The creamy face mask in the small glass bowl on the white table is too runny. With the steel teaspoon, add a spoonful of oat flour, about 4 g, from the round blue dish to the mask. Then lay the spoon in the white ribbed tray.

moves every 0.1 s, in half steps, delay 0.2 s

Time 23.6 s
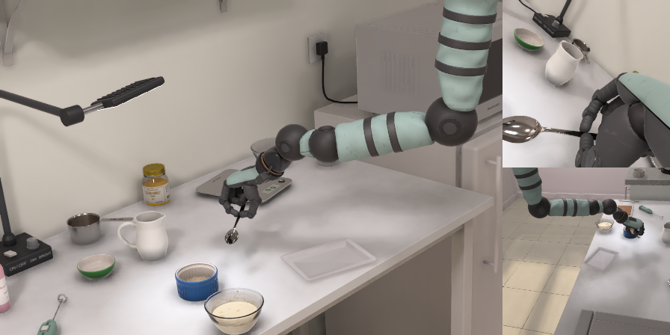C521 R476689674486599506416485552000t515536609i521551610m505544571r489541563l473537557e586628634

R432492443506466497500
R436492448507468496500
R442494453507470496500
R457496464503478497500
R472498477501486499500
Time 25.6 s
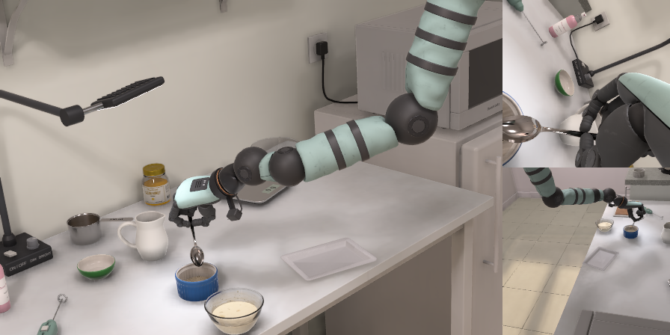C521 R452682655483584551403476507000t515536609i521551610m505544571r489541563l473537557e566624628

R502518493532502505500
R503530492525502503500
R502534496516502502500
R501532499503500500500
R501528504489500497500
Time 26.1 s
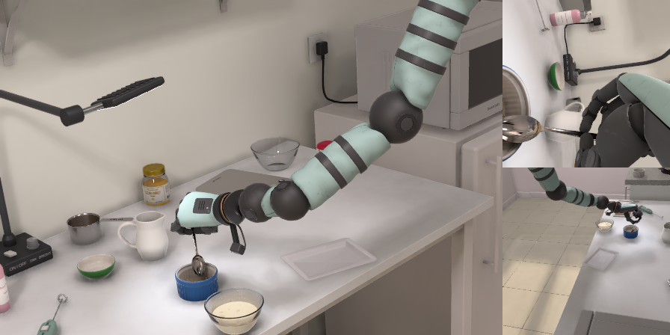C521 R453686653481565574404471501000t515536609i521551610m505544571r489541563l473537557e557620621

R503524509480500494500
R500516508475500494500
R501514504470500492500
R503514503470500492500
R503514500472500494500
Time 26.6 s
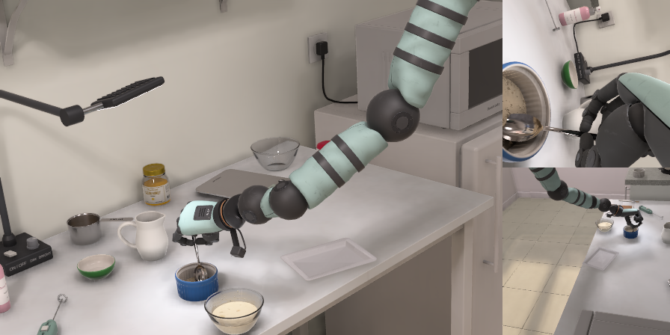C521 R453693654484576563403475505000t515537609i521551610m505544571r489541563l473537557e556620623

R503514497472500494500
R500514494472500494500
R500516494472500494500
R500518494472500494500
R497512500472500494500
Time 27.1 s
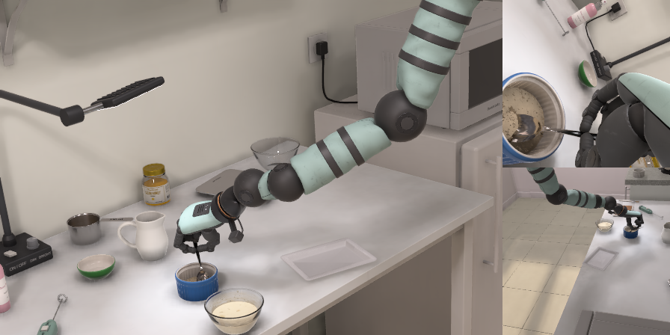C521 R454698653490591541402484511000t515537609i521551610m505544571r489541563l473537557e561622628

R494504506472500494500
R494498511469500494500
R495498513469500494500
R493496513469500494500
R491494511468500492500
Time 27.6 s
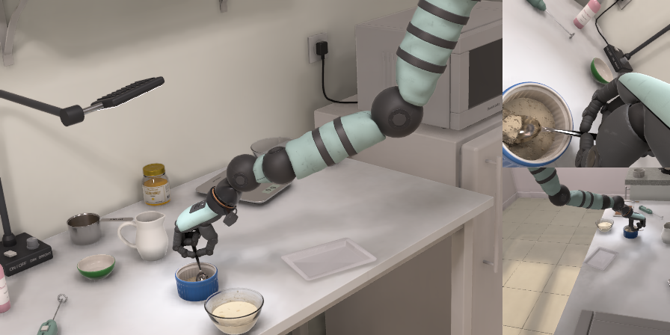C521 R453700653496599515401494514000t515536609i521551610m505544571r489541563l473537557e560622634

R490488515466500491500
R490482515466498491500
R491478511472498494500
R496482507477500497500
R500492503486500497500
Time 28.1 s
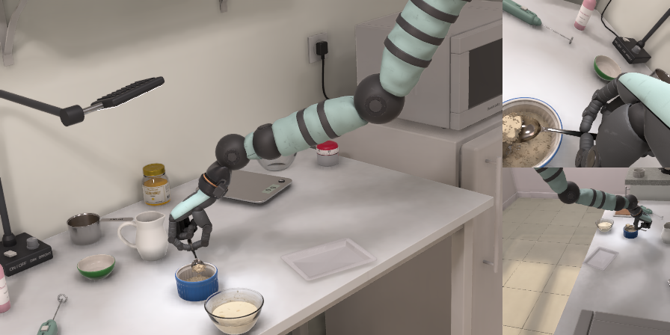C521 R451697655503599485401505514000t515537609i521551610m505544571r489541563l473537557e553618644

R497496503
hold
hold
hold
hold
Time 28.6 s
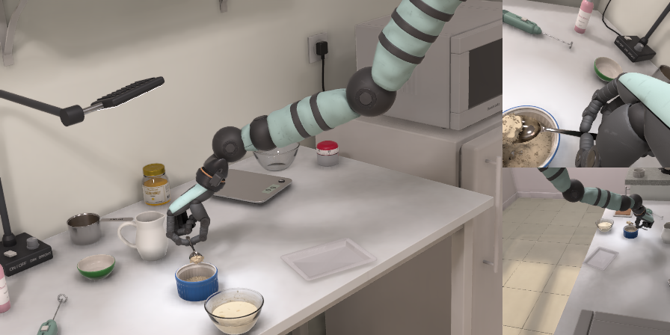C521 R451695655505597477401508513000t515537609i521551610m505544571r489541563l473537557e550615649

R505498487501498501500
R508494473506494503500
R515494455510490504500
R518488441514486509500
R524486424517482509500
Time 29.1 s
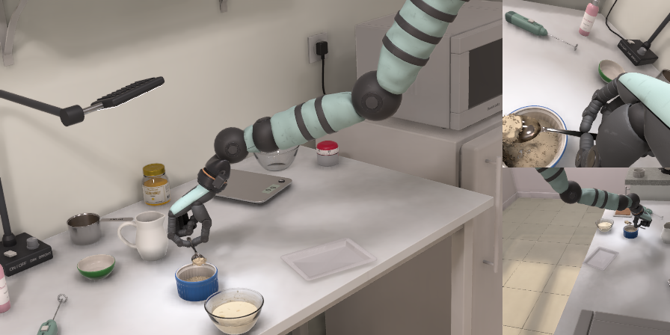C521 R452694652504598480401506510000t515537609i521551610m505544571r489541563l473537557e552617647

R527484413518478510500
R526484409520478512500
R529486411520478512500
R523486423517482509500
R521488438513486507500
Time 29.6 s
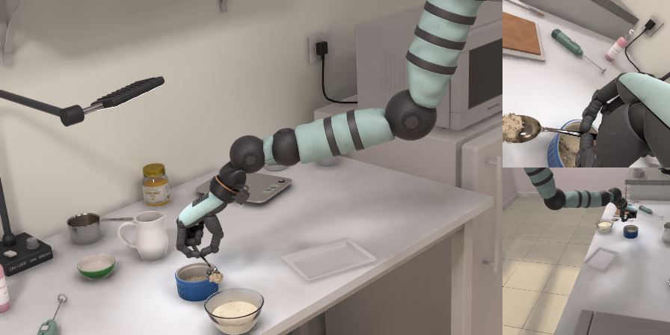C521 R458690630496600497400496492000t515537609i521551610m505544571r489541563l473537557e566624635

R512492455508488506500
R509496472507492504500
R503496486
hold
hold
